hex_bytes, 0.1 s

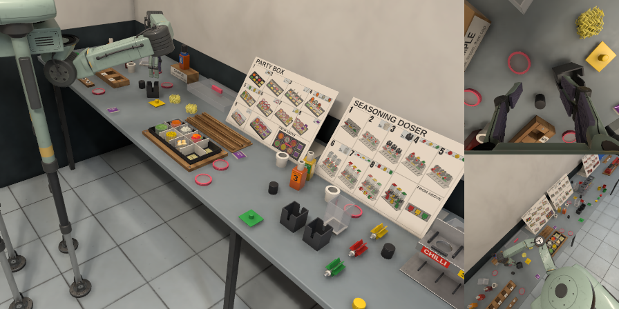R -310 723 1763, -1 100 -1, -15 -1 -99, 70. Base. Camera 819, 4 55 83, 100 -7 0

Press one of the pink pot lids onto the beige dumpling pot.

79A6E68048008008006B6800800800
